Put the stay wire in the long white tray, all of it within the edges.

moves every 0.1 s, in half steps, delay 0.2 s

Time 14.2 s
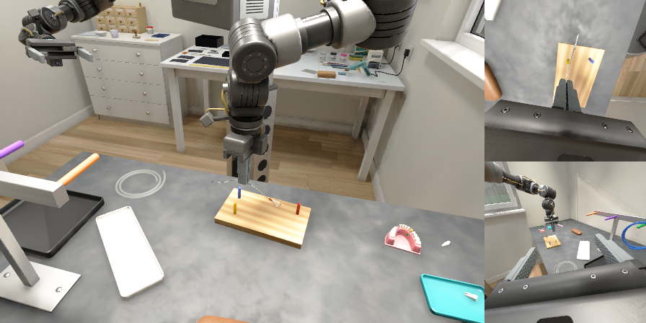C534 R384551448574507433435486426110e349529558 L500600378500600494546506588001e557513385

L385502477483528499500e386496471
L387504476483528499500e388488477
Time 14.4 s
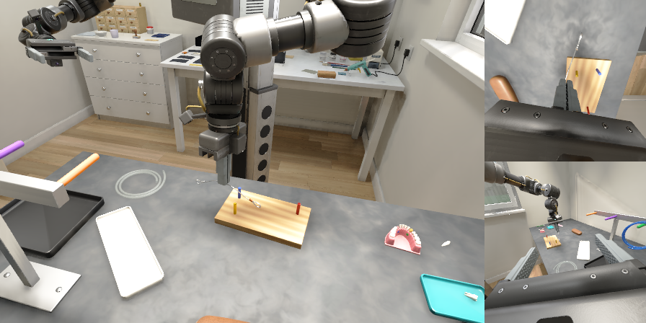C534 R384551448574507433435486426110e349529558 L489599375499599488554510583001e547515381

L386506474483528499500e387482483
L386506474483526499500e389486491
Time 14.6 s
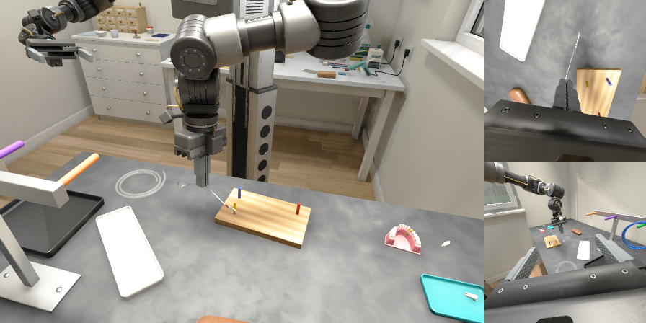C534 R384551448574507433435486426110e349529558 L474599372498598481564516575001e530514377

L387506476483526499500e396498501
L388508477484526501500
